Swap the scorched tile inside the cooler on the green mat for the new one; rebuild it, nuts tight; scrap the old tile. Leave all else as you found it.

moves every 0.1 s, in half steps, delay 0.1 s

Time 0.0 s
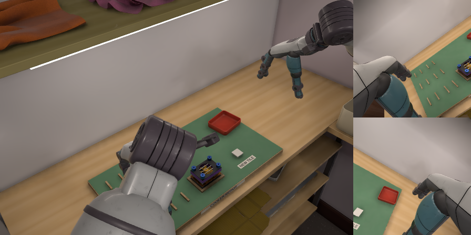C538 R577630461500600501442499582119t521486652i530630654m506630655e696621462 L481634365500600500558500419119t522514652i530370654m506370654e461636249

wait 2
R500502500
Re504496497 L500502500e503492493
Le504490489
Re506488497 Le506482487
Re507488497 Le506482487
Re507486495 Le507478484
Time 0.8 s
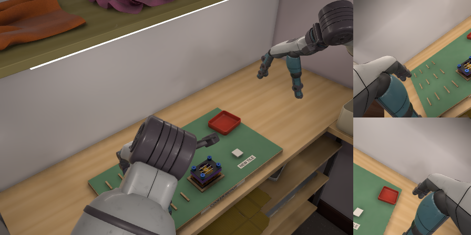C538 R577631461500600501442499582119t521486652i530630654m506630655e697620462 L481635365500600500558500419119t522514652i530370654m506370654e462634248

Re509484494 Le509474482
R500502500e511482494 L500502500e510470478
Re511480494 Le510468478
R500502500e511478494 Le510464478
Re511478494 L500502500e510466480
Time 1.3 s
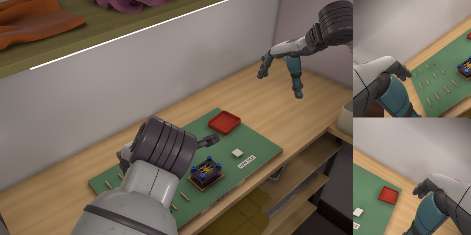C538 R576630461500600501442499582119t521486652i530630654m506630655e699615460 L482635365500600500558500419119t522514652i530370654m506370654e464627243

Re511474492 Le510462478
Re511472492 Le510460478
Re511476492 Le510462480
Re511476492 Le511462482
Re511472492 Le510456480
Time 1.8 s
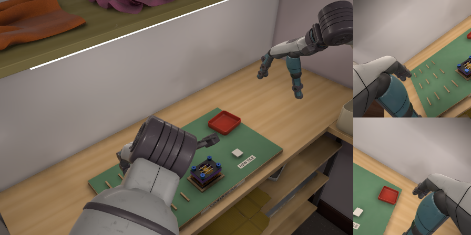C538 R576631461500600501442499582119t521486652i530630654m506630655e702609458 L482635365500600500558500419119t522514652i530370654m506370654e466618239

Re511470492 Le510454480
Re511468492 Le509454482
Re511472492 L500502498e509460484
Re511472492 Le508460486
Re509472492 Le508462488
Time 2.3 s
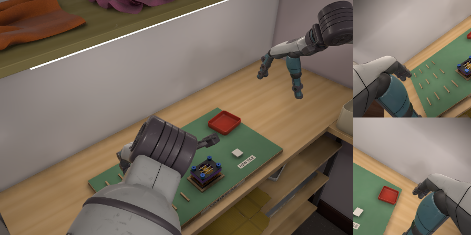C538 R576631461500600501442499582119t521486652i530630654m506630655e704602457 L481635365500600500558500419119t522514652i530370654m506370654e468608235

Re509470492 Le506460489
Re507472493 Le506464491
Re507472493 Le506466491
Re506470491 Le507466493
R502500498e508466490 Le507460493
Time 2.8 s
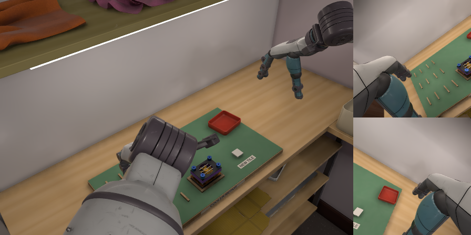C538 R576631461500600501442499582119t521486652i530630654m506630655e706595455 L481635365499600500558500419119t522514652i530370654m506370654e470599232

Re508466490 L502500500e507462493
Re506468489 L502500500e507464495
Re506464489 Le507464495
R500498500e504466489 L500498500e507468495
Re502474491 Le506476497
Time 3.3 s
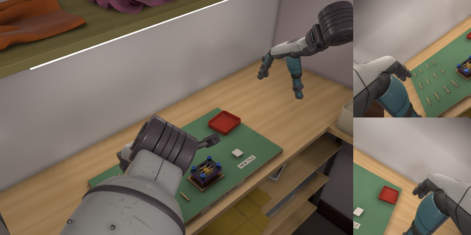C538 R577631461500600501442499582119t521486652i530630654m506630655e707586452 L481634365499600500558501419119t522514652i530370654m506370654e471589230

R500498500e503482493 Le504482497
Re503484495 L500498500e504484497
Le502486500
R500496500 L500494500
L500496500
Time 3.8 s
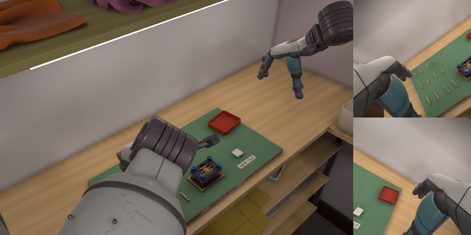C538 R577631461500600501442499581119t521486652i530630654m506630655e708581450 L481635365500600500558500419119t522514652i530370654m506370654e472585230

hold
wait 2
L500498500
hold
hold
R506498501 B501501501
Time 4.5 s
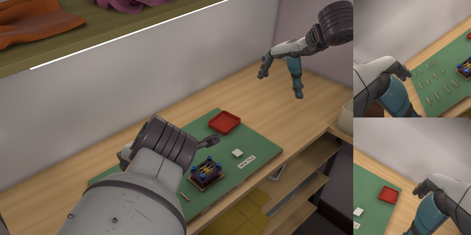C538 R577631461500600501442499582119t521486652i530630654m506630655e708581450 L481635365500600500558500419119t522514652i530370654m506370654e472584230

R514498499500502500500 B503502502
R522498500 B505504504
R528500499500502500500 B507506506
R536500499500502500500 B509508508
R545500499500504500500 B511509509
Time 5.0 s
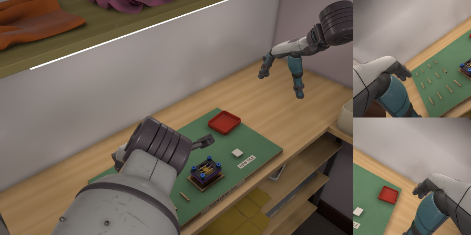C538 R577631461500600501442499582119t521486652i530630654m506630655e708581450 L478634364499600500559500419119t522514652i530370654m506370654e471584229

R549498499500504500500 B512510509
R553500500500504500500 B512510510
R555500499500504500500 B512510510
R555500499500504498500e554486475 B512510511
R553498500500504498500 B512510510
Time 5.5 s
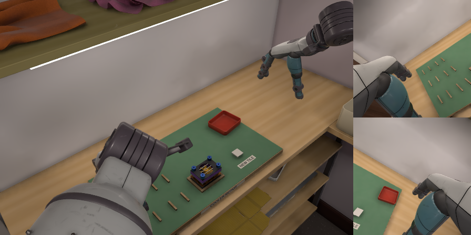C538 R577631461499600502442498582119t521486652i530630654m506630655e709580449 L468634360500600500562500421119t522514652i530370654m506370654e466584225

R547498499500504500500 B511510509
R542500498498504500500 B510509508
R536498499 B509507507
R531498500500502500500 B507505506
R523500502 B505504504
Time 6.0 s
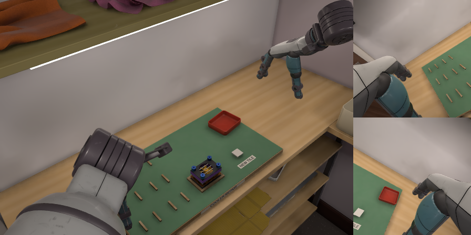C538 R576630461500600501442499581119t521486652i530630654m506630655e708577448 L460635357500600500564500423119t522514652i530370654m506370654e461584222

R512500500
R506500499
hold
hold
hold
